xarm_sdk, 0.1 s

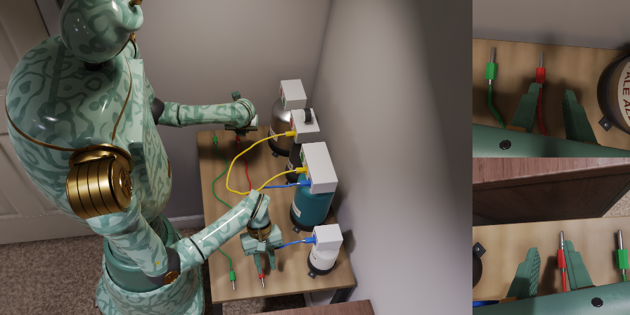R 395 -229 834, 11 -47 -88, -99 -16 -4, 29. L 396 286 859, 10 46 -88, 99 -17 2, 29. Base. Camera 231 -726 1998, 9 61 -79, 99 -13 1
right.set_servo_cartesian([395.4, -229.2, 834.1, -177.2, -28.5, -82.1])
right.set_gripper_position(224)
left.set_servo_cartesian([395.7, 285.9, 859.0, 178.5, -27.8, 81.0])
left.set_gripper_position(224)
base.move(0.0, 0.0, 0.0)

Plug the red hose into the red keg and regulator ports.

right.set_servo_cartesian([387.9, -204.8, 825.8, -178.6, -28.7, -88.0])
left.set_servo_cartesian([388.9, 293.2, 836.1, 179.7, -28.2, 87.6])
base.move(-0.2, 0.0, 0.0)
